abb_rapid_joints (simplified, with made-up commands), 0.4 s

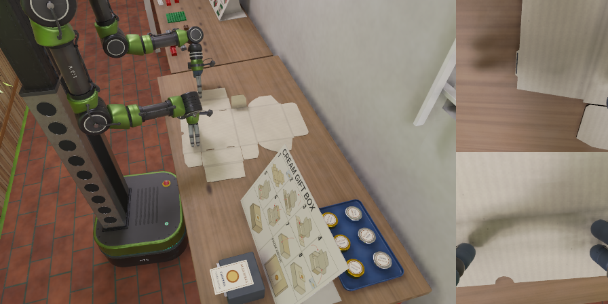R joints -20 -8 89 40 -73 100, 367 -43 28, -4 0 -100, 2 -100 0, 99, tips 0 -59 146, 12 58 147, -12 58 147. L joints 15 -5 91 34 -97 78, 410 261 56, -4 8 -100, 3 -100 -8, 126, tips 0 75 145, 12 -74 147, -12 -74 147. Torso joints 757. Base. Camera 427 -1092 1052, 5 67 -74, 99 -12 -4
T_ROB_R: MoveAbsJ [-20.0,-8.4,89.4,40.3,-72.7,100.0], v10, fine, tool0;
T_ROB_R: g_MoveTo 99.2;
T_ROB_R: Set_thumb [0.0,-58.6,145.9];
T_ROB_R: Set_index [11.5,57.6,147.2];
T_ROB_R: Set_middle [-11.5,58.0,146.8];
T_ROB_L: MoveAbsJ [15.4,-4.6,91.4,34.0,-96.7,78.1], v10, fine, tool0;
T_ROB_L: g_MoveTo 126.1;
T_ROB_L: Set_thumb [0.0,74.6,145.2];
T_ROB_L: Set_index [11.5,-74.2,146.7];
T_ROB_L: Set_middle [-11.5,-74.2,146.7];
Set_torso [757.0];
Set_base [0.0,0.0,0.0];

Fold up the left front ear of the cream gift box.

T_ROB_R: MoveAbsJ [-20.4,-8.6,86.1,41.1,-70.5,98.4], v60, fine, tool0;
T_ROB_R: g_MoveTo 99.6;
T_ROB_R: Set_thumb [0.0,-58.9,145.8];
T_ROB_R: Set_index [11.5,57.2,147.2];
T_ROB_R: Set_middle [-11.5,58.3,146.7];
T_ROB_L: MoveAbsJ [15.3,-12.5,98.5,27.6,-96.3,78.4], v200, fine, tool0;
T_ROB_L: Set_thumb [0.0,74.7,145.2];
T_ROB_L: Set_index [11.5,-73.6,146.5];
